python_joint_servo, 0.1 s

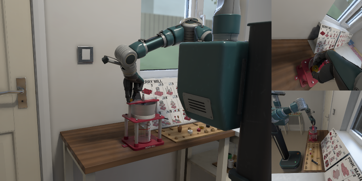R joints 114 3 -110 99 86 -96 143, 494 68 226, 4 4 -100, 63 -78 -1, 18, tips 14 29 124, 24 61 125, 6 62 125, -10 43 56, -22 42 51. Torso joints 677. Base. Camera -410 549 445, 86 -49 -18, -49 -87 2
arm.servo_j([1.986, 0.061, -1.926, 1.732, 1.510, -1.678, 2.495])
arm.gripper.move(0.018)
arm.move_thumb(0.014, 0.029, 0.124)
arm.move_index(0.024, 0.061, 0.125)
arm.move_middle(0.006, 0.062, 0.125)
arm.move_ring(-0.010, 0.043, 0.056)
arm.move_little(-0.022, 0.042, 0.051)
torso.move(0.677)
base.move(0.000, 0.000, 0.000)

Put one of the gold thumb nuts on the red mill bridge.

arm.servo_j([1.959, -0.016, -1.931, 1.577, 1.661, -1.795, 2.691])
arm.gripper.move(0.003)
arm.move_thumb(0.017, 0.043, 0.120)
arm.move_index(0.022, 0.053, 0.123)
arm.move_middle(0.006, 0.056, 0.123)
arm.move_ring(-0.010, 0.044, 0.055)
arm.move_little(-0.021, 0.042, 0.051)
